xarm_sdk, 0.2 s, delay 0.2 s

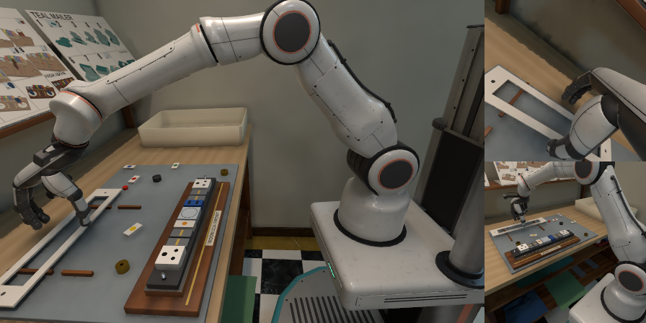R 815 30 61, -1 0 -100, 99 -10 -1, 93, tips 22 9 176, 33 123 178, 9 123 178, -14 57 94, -30 56 85. Base. Camera 371 519 429, 1 -90 -45, -100 2 -6
arm.set_servo_cartesian([814.8, 29.7, 60.8, -179.6, -0.1, 84.2])
arm.set_gripper_position(577)
arm.move_thumb(21.7, 9.4, 176.1)
arm.move_index(33.4, 123.1, 178.1)
arm.move_middle(8.8, 123.4, 177.9)
arm.move_ring(-14.3, 56.9, 94.1)
arm.move_little(-30.3, 55.6, 84.8)
base.move(0.0, 0.0, 0.0)

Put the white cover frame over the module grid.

arm.set_servo_cartesian([814.7, 29.8, 47.6, -180.4, 0.2, 83.7])
arm.set_gripper_position(582)
arm.move_thumb(21.7, 9.3, 176.1)
arm.move_index(33.4, 123.2, 178.0)
arm.move_middle(8.8, 123.6, 177.9)
arm.move_ring(-13.9, 56.9, 94.3)
arm.move_little(-29.4, 55.6, 84.6)
